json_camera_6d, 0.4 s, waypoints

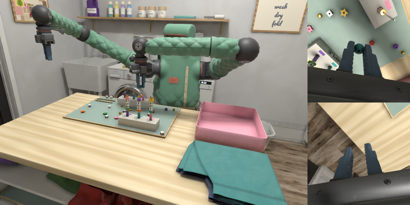R -555 -237 1036, -3 93 36, 71 27 -65, 23. L -71 -91 1065, -3 94 35, 91 -13 40, 17. Camera 1322, 3 -93 -36
{"right": {"position": [-0.555, -0.237, 1.036], "rotation": [0.701, -0.237, 0.673, 0.712, 0.273, -0.647], "gripper": 0.023}, "left": {"position": [-0.071, -0.091, 1.065], "rotation": [-0.422, -0.332, 0.844, 0.906, -0.125, 0.403], "gripper": 0.017}}

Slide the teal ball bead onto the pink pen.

{"right": {"position": [-0.555, -0.237, 1.037], "rotation": [0.701, -0.237, 0.673, 0.712, 0.272, -0.647], "gripper": 0.023}, "left": {"position": [-0.058, -0.140, 1.118], "rotation": [-0.659, -0.285, 0.696, 0.752, -0.215, 0.624], "gripper": 0.014}}
